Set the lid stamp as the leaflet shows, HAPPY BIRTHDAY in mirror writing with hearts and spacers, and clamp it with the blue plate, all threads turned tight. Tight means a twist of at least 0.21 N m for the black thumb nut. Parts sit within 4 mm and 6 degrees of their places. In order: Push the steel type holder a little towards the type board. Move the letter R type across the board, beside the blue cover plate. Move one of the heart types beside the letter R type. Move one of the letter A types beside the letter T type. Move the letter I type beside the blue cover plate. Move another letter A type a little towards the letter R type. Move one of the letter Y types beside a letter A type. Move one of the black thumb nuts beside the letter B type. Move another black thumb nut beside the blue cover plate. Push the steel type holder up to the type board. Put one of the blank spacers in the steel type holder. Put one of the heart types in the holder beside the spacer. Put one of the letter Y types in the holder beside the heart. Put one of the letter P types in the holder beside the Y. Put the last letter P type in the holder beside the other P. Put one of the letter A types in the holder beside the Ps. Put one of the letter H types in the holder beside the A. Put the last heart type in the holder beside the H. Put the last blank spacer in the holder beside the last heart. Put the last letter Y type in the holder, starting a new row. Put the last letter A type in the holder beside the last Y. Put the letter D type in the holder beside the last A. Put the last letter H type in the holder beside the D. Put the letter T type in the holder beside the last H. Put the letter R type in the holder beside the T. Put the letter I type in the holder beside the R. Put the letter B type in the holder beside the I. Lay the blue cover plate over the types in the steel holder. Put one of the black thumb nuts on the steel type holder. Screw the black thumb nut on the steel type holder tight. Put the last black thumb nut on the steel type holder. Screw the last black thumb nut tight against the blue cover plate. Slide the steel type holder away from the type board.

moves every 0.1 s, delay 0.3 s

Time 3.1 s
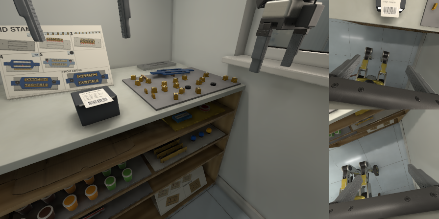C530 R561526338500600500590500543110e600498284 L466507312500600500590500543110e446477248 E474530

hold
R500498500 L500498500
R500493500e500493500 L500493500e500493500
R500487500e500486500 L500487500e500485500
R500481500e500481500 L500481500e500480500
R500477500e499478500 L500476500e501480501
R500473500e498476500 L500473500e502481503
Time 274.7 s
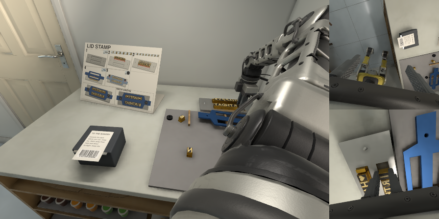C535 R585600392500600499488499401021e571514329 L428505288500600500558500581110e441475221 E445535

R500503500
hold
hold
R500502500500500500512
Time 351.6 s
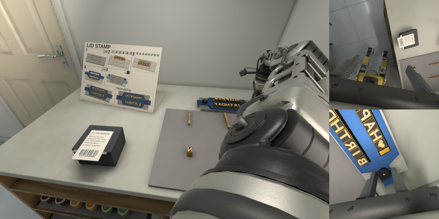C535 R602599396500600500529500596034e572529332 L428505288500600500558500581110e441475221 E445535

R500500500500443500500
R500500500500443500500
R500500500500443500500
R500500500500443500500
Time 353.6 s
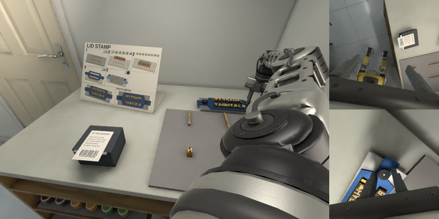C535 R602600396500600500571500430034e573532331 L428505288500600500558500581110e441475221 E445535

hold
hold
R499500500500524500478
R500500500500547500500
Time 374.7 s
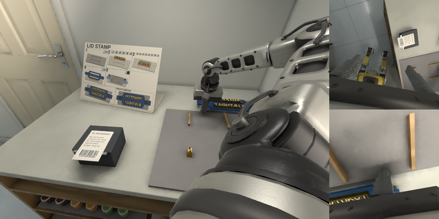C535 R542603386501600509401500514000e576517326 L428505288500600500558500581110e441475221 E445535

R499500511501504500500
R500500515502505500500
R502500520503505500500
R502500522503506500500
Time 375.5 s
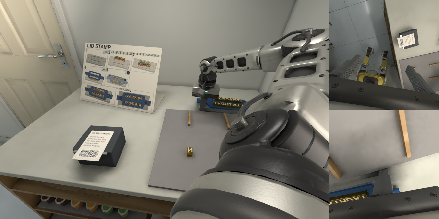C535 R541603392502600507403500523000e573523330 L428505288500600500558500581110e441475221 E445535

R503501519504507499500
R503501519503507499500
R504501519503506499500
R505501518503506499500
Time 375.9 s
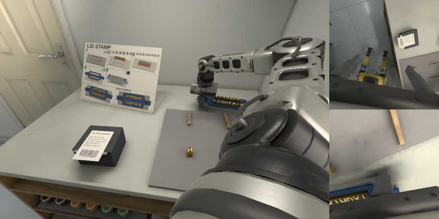C535 R541604399504599510406500533000e571527333 L428505288500600500558500581110e441475221 E445535

R505501518503507499500
R505501518503507499500
R505501517503506499500
R506501516502506499500
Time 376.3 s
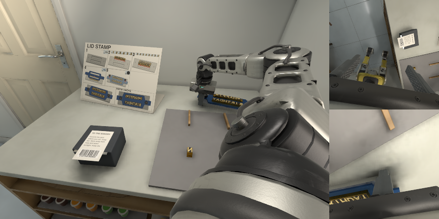C535 R542604405505599512409500541000e568532335 L428505288500600500558500581110e441475221 E445535

R506501516502506499500
R507501515502505499500
R506501513501504499500
R506501511501504499500
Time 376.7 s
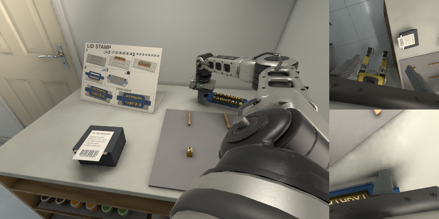C535 R543604410507599512412500548000e565538337 L428505288500600500558500581110e441475222 E445535

R508501511
R508501510
R504501505502501499500
hold
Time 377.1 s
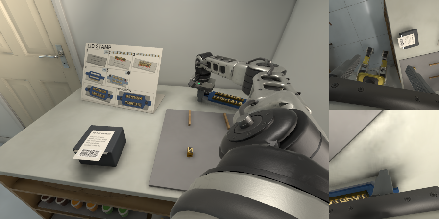C535 R543604414507599511415500553000e561542340 L428505288500600500558500581110e442475222 E445535

R504501504
hold
hold
R501499500
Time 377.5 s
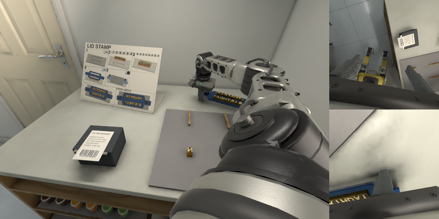C535 R544604415508599512416500554000e560543340 L428505288500600500558500581110e442475221 E445535

R499497495501500499500
R498493494
R498489497
R500486499
R503486498
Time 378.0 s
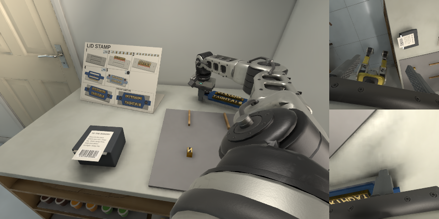C535 R544603414508599513416500555000e562541339 L428505288500600500558500581110e441475221 E445535

R513488492
R524492485499500501500
R536496478
R544499472498499501500e524460476
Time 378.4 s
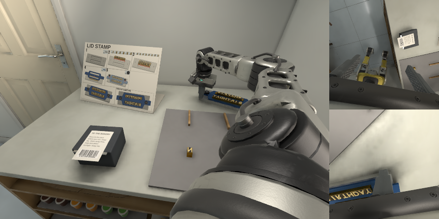C535 R544598413509599513416500554000e564538338 L428505288500600500558500581110e441475221 E445535

R549500468498500501500e523465473
R550500467498500501500e521472472
R551500467498500501500
R550500468498500501500
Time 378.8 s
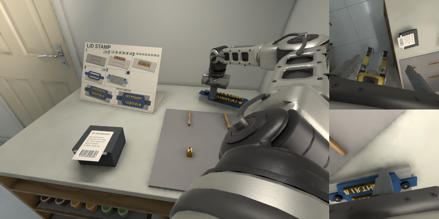C535 R558596404508599512416500554000e573524330 L428505288500600500558500581110e441475221 E445535

R548501470498500501500
R543502473498500501500
R531504480
R519506488499500500500
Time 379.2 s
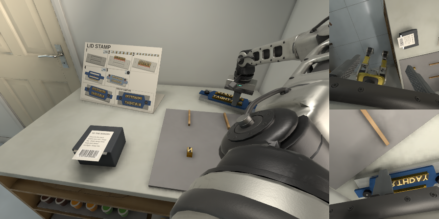C535 R580596390506599510416500554000e581513318 L428505288500600500558500581110e441475221 E445535

R509511494
R503514499
R500514501
R500510501
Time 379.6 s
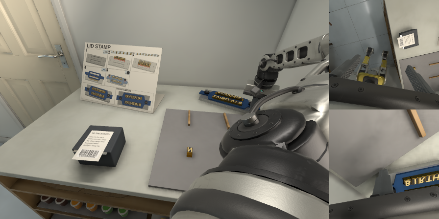C535 R594597381505600508416500554000e585511312 L428505288500600500558500581110e441475221 E445535

R502505503
R503502505
R504501506500499500500
R505500506500497500500
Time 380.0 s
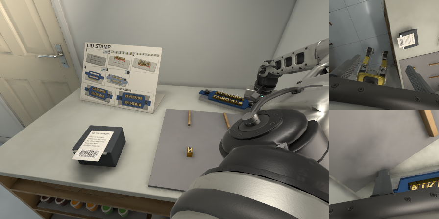C535 R595603380505600508416500554000e585513313 L428505288500600500558500581110e441475221 E445535

R507500506500496500500
R510499510501495499500
R512500514503495498500
R514500517505495498500
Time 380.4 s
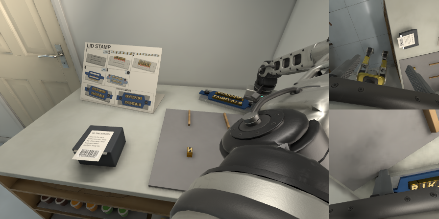C535 R596603382504600507415500552000e585515315 L428505288500600500558500581110e441475221 E445535

R512501515506494498500e502508501
R512501514506494497500e503509500
R512502516506494497500e500507502
R513502519507494497500e499505502
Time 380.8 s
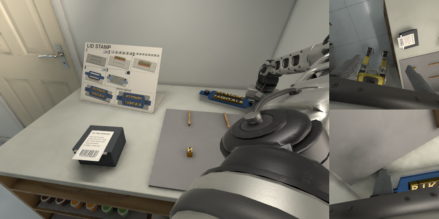C535 R599603385504600508411500546000e584518317 L428505288500600500558500581110e441475221 E445535

R511503517506494497500e499507503
R509503515506494497500
R511503520507494498500
R510502518506494498500
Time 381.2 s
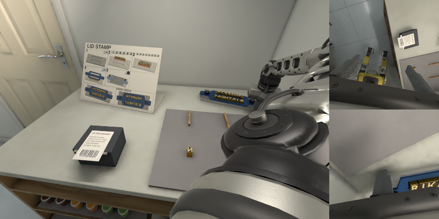C535 R603604390506599515407500538000e585521317 L428505288500600500558500581110e441475221 E445535

R509502519507494498500
R508502517506494498500
R506501516506494498500
R506501516506494499500
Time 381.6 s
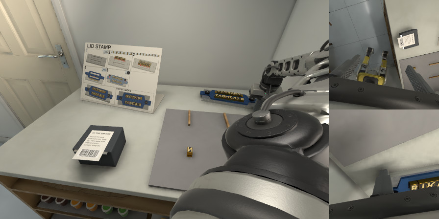C535 R607604395507597521404500530000e585524319 L428505288500600500558500581110e442475222 E445535

R506501517506494499500
R505501517506495499500
R504500513505496499500
R503499511504497500500
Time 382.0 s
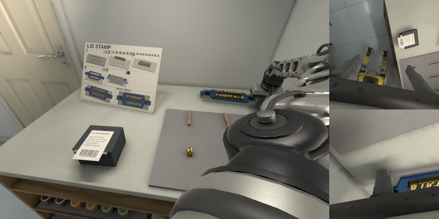C535 R610604399507596528402500521000e584527320 L428505288500600500558500581110e442475222 E445535

R501500510503498500500
R501500511
R500501509502499500500
hold
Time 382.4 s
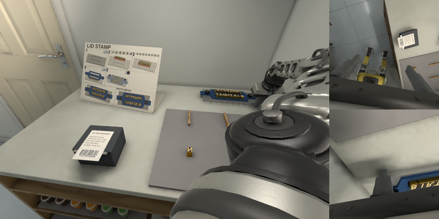C535 R611604402505595532401500515000e583530322 L428505288500600500558500581110e441475222 E445535

hold
hold
R499499498503502500500
R498496491503503500500
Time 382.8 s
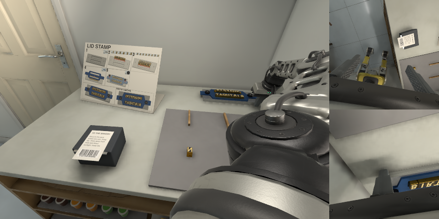C535 R612604403505595532401500514000e582531323 L428505288500600500558500581110e441475222 E445535

R499484489
R499472495
R499463499
R496459500500500500540
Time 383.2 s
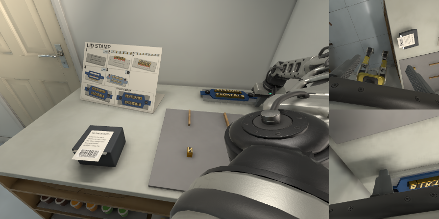C535 R611603400506594534401500516000e585528319 L428505288500600500558500581110e441475221 E445535

R487459500502500500540
R476463500503500500540e503478485
R463470501505500499537
R455479501506500499500
